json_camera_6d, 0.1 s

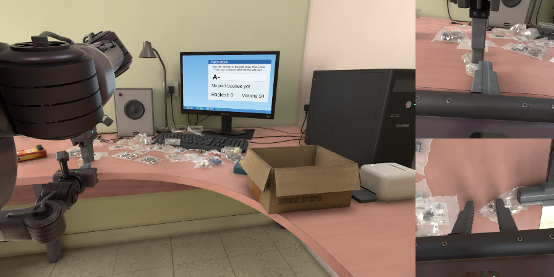R -435 80 846, 0 96 27, 13 27 -95, 33. L -413 99 791, -17 -23 96, 99 -4 16, 0. Camera 321, 1 -96 -26
{"right": {"position": [-0.435, 0.080, 0.846], "rotation": [0.991, -0.032, 0.130, 0.134, 0.268, -0.954], "gripper": 0.033}, "left": {"position": [-0.413, 0.099, 0.791], "rotation": [0.001, -0.973, -0.233, 0.986, -0.037, 0.161], "gripper": 0.000}}

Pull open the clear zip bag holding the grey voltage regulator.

{"right": {"position": [-0.435, 0.080, 0.846], "rotation": [0.991, -0.032, 0.130, 0.134, 0.268, -0.954], "gripper": 0.033}, "left": {"position": [-0.413, 0.100, 0.791], "rotation": [0.001, -0.974, -0.227, 0.986, -0.037, 0.161], "gripper": 0.000}}
